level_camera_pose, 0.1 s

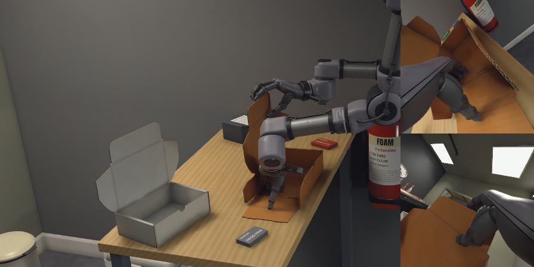R 140 573 1794, -81 52 -25, -51 -85 -13, 60, tips 15 10 125, 24 84 126, 5 84 125, -14 85 122, -36 85 109. L 141 800 1602, -18 98 8, -29 3 -96, 95, tips 11 9 123, 26 -103 124, 5 -99 125, -16 -100 122, -38 -96 106. Base. Camera 1665, -4 34 94, 99 11 0
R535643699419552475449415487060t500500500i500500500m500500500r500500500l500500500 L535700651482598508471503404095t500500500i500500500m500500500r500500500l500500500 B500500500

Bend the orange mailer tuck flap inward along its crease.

R537644698413544478459410482059i500499500 L537704650482598507471502404079t504496501i500505501m500501500l500499499
